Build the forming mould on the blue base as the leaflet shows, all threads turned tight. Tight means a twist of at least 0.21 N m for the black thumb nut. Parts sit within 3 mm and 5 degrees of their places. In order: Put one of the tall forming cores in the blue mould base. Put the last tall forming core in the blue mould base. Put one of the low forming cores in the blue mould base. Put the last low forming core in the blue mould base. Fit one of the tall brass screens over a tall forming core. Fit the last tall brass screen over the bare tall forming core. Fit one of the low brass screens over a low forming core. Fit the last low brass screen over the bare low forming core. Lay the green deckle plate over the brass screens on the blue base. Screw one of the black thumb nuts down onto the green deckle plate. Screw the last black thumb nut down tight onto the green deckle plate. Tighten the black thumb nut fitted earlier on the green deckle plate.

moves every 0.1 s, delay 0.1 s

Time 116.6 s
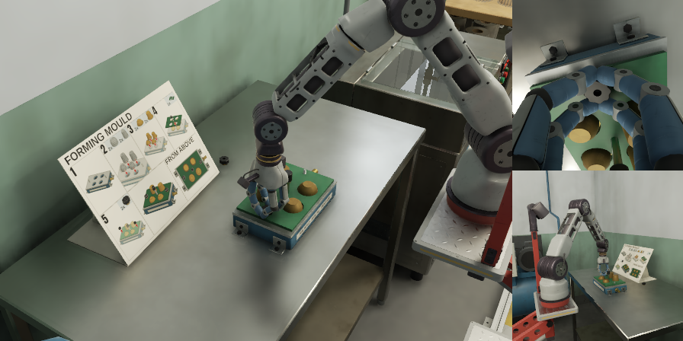C536 R508725514500600500447500585000t519494645i518506644m482506645r482495644e576596520

R500498500500564500500
R500498500500564500500
R500499500499565500500i501477487m501475485r501522488
R500499500500565501500
R500498500500565500500
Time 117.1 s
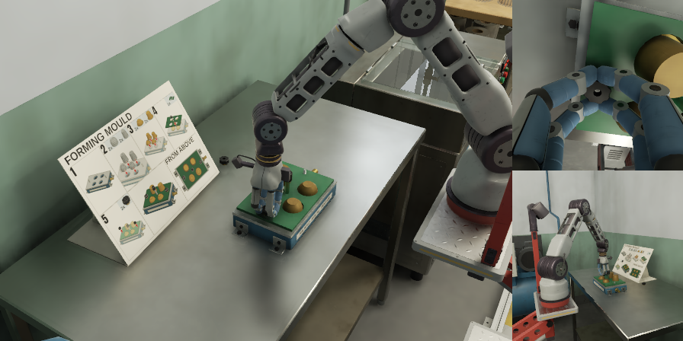C536 R508725514500600500553500585000t519494645i518505644m482506645r482495644e576596520

R500499500500565500500i501478488m501475485r501522488
R500499500499551500500i501477487m501475485r500524486
R500498500500527500500i501478488m501475485
R500499500500509500500i501477488m501475485
Ri501478488m501475485
